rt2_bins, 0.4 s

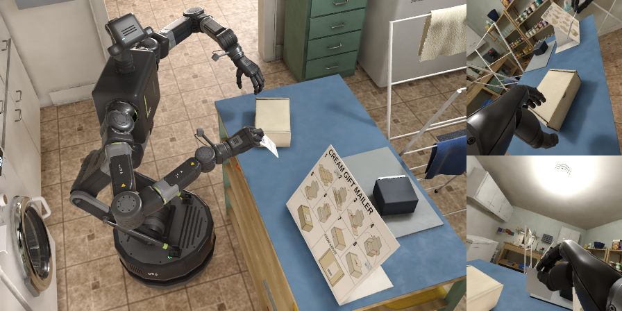R 508 -157 228, 55 62 -56, 61 15 78, 0, tips 15 40 124, 24 51 125, 6 52 124, -10 43 56, -22 42 51. L 439 199 151, 5 -9 -99, -86 50 -9, 70, tips 15 -4 124, 21 -89 125, 4 -90 125, -12 -90 121, -27 -90 108. Base. Camera 612 -1351 1412, -11 67 -73, 99 12 -4

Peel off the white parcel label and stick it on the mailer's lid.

0 128 128 128 128 128 128 255 128 128 128 128 128 128 128 128 128 128 128 128 128 128 128 128 128 128 128 128 128 69 128 128 128 128 128 128 128 128 128 128 128 128 128 128 128 126 134 104
